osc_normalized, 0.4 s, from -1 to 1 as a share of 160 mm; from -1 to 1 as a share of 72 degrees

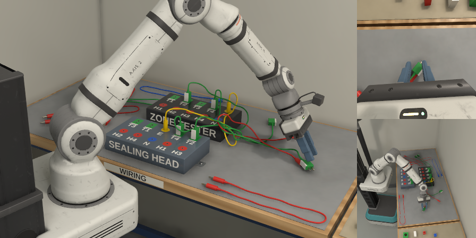R 608 -314 48, 15 -48 -86, -95 -32 1, 26. Base. Camera -632 -1001 805, 65 63 -43, 70 -71 2

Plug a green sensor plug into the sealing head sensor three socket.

[0.020, -0.076, 0.092, -0.131, -0.037, -0.001, 0.35, 0.000, 0.000, 0.000]
